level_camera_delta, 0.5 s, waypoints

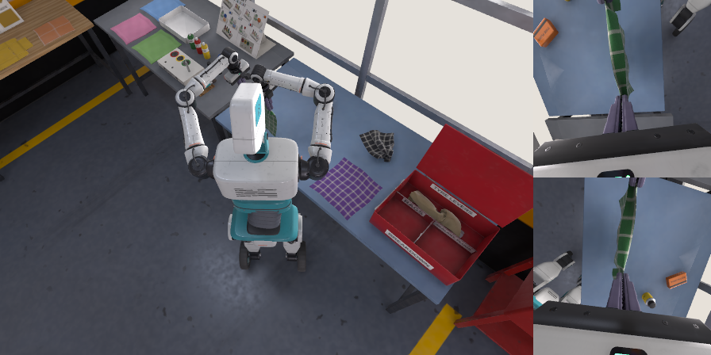R -83 1244 1098, 12 99 12, 71 -17 68, 2. L -218 1253 1239, 13 98 12, -71 18 -68, 3. Base. Camera 1489, -7 87 48, 100 8 0

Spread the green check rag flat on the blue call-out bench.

R537479433496500503503 L537480434496500505502 B500500500
